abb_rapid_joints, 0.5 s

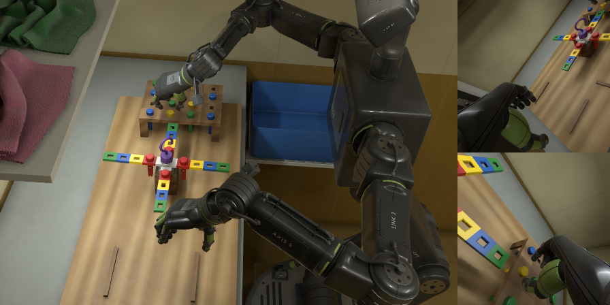R joints 90 43 -97 107 47 -83 63, 537 -211 126, 1 -32 -95, 100 1 1, 22, tips 15 21 124, 15 73 125, 6 43 74, -10 40 66, -22 39 60. L joints 97 84 -82 113 93 -67 4, 437 354 231, 0 2 -100, -90 44 1, 66, tips 15 -6 124, 21 -87 125, 4 -87 125, -13 -87 121, -27 -87 110. Torso joints 432. Base. Camera 388 1103 1161, -2 -74 -67, -100 -3 6
T_ROB_R: MoveAbsJ [90.1,42.7,-96.5,107.3,46.7,-83.2,62.8], vmax, fine, tool0;
T_ROB_R: g_MoveTo 21.8;
T_ROB_R: Set_thumb [15.4,21.2,124.4];
T_ROB_R: Set_index [15.4,72.6,125.3];
T_ROB_R: Set_middle [6.0,43.4,74.3];
T_ROB_R: Set_ring [-10.2,40.1,65.8];
T_ROB_R: Set_little [-21.7,38.6,59.9];
T_ROB_L: MoveAbsJ [96.5,84.5,-81.8,113.3,93.2,-66.6,3.8], vmax, fine, tool0;
T_ROB_L: g_MoveTo 65.8;
T_ROB_L: Set_thumb [14.6,-6.5,124.0];
T_ROB_L: Set_index [21.4,-87.2,125.2];
T_ROB_L: Set_middle [3.8,-87.4,124.9];
T_ROB_L: Set_ring [-12.9,-86.7,121.5];
T_ROB_L: Set_little [-26.9,-87.0,109.8];
Set_torso [431.7];
Set_base [0.0,0.0,0.0];

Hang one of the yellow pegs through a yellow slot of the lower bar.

T_ROB_R: MoveAbsJ [88.2,43.5,-97.0,107.1,44.7,-81.4,63.6], vmax, fine, tool0;
T_ROB_R: Set_thumb [15.1,20.5,124.4];
T_ROB_R: Set_index [14.9,72.7,125.3];
T_ROB_R: Set_middle [5.9,44.0,73.9];
T_ROB_R: Set_ring [-10.3,40.4,65.3];
T_ROB_R: Set_little [-21.2,39.1,59.5];
T_ROB_L: g_MoveTo 66.0;
T_ROB_L: Set_thumb [15.2,-6.0,124.6];
T_ROB_L: Set_index [21.4,-87.1,125.2];
T_ROB_L: Set_middle [3.8,-87.3,125.0];
T_ROB_L: Set_ring [-12.9,-86.9,121.5];
T_ROB_L: Set_little [-27.2,-89.7,108.8];
